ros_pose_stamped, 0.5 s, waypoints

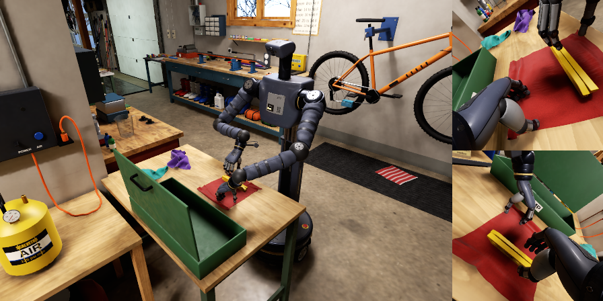R 438 -19 73, 6 3 -100, 99 15 6, 41, tips 15 19 125, 21 75 126, 4 75 126, -13 75 122, -28 77 109. L 579 80 18, -14 2 -99, -21 98 5, 59, tips 15 -10 124, 21 -83 125, 4 -84 125, -13 -84 122, -28 -87 110. Base. Camera 1371 953 926, -59 -66 -46, -74 68 -2
right_pose: {position: {x: 0.4382, y: -0.0193, z: 0.0726}, orientation: {x: 0.651, y: 0.759, z: 0.029, w: 0.011}}
right_gripper: {position: 0.0414}
right_thumb: {thumb_x: 0.0150, thumb_y: 0.0186, thumb_z: 0.1245}
right_index: {index_x: 0.0212, index_y: 0.0753, index_z: 0.1256}
right_middle: {middle_x: 0.0035, middle_y: 0.0748, middle_z: 0.1258}
right_ring: {ring_x: -0.0126, ring_y: 0.0752, ring_z: 0.1217}
right_little: {little_x: -0.0279, little_y: 0.0774, little_z: 0.1091}
left_pose: {position: {x: 0.5792, y: 0.0802, z: 0.0179}, orientation: {x: 0.107, y: -0.992, z: -0.016, w: 0.071}}
left_gripper: {position: 0.0588}
left_thumb: {thumb_x: 0.0149, thumb_y: -0.0099, thumb_z: 0.1245}
left_index: {index_x: 0.0213, index_y: -0.0833, index_z: 0.1250}
left_middle: {middle_x: 0.0044, middle_y: -0.0841, middle_z: 0.1250}
left_ring: {ring_x: -0.0127, ring_y: -0.0844, ring_z: 0.1218}
left_little: {little_x: -0.0280, little_y: -0.0869, little_z: 0.1095}
base: {forward: 0.0000, left: 0.0000, turn_left: 0.000}

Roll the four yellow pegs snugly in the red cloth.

right_pose: {position: {x: 0.4051, y: -0.0601, z: 0.0782}, orientation: {x: 0.644, y: 0.765, z: 0.031, w: 0.001}}
right_gripper: {position: 0.0417}
right_thumb: {thumb_x: 0.0151, thumb_y: 0.0191, thumb_z: 0.1245}
right_index: {index_x: 0.0212, index_y: 0.0754, index_z: 0.1256}
right_middle: {middle_x: 0.0035, middle_y: 0.0749, middle_z: 0.1257}
right_ring: {ring_x: -0.0125, ring_y: 0.0755, ring_z: 0.1217}
right_little: {little_x: -0.0278, little_y: 0.0768, little_z: 0.1090}
left_pose: {position: {x: 0.5788, y: 0.0815, z: 0.0146}, orientation: {x: 0.108, y: -0.991, z: -0.020, w: 0.073}}
left_gripper: {position: 0.0603}
left_thumb: {thumb_x: 0.0150, thumb_y: -0.0098, thumb_z: 0.1245}
left_index: {index_x: 0.0212, index_y: -0.0828, index_z: 0.1250}
left_middle: {middle_x: 0.0039, middle_y: -0.0867, middle_z: 0.1257}
left_ring: {ring_x: -0.0127, ring_y: -0.0840, ring_z: 0.1218}
left_little: {little_x: -0.0278, little_y: -0.0864, little_z: 0.1095}
